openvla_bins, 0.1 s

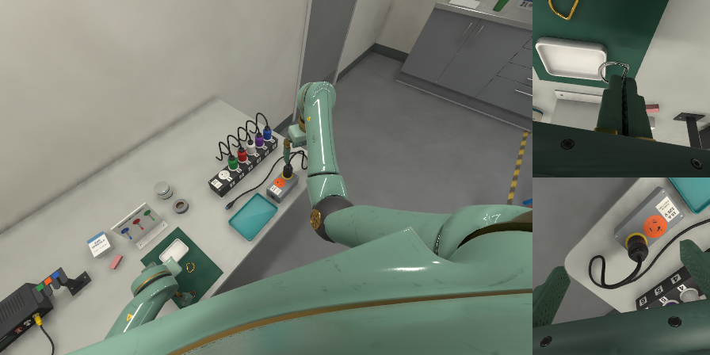R 122 -75 692, 0 56 83, -95 26 -18, 110. L -318 291 641, -39 26 89, -67 58 -46, 2. Base. Camera 773, 0 -56 -83

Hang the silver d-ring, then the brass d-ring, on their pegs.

128 128 128 128 128 128 255 124 120 125 127 131 154 0 128 128 128
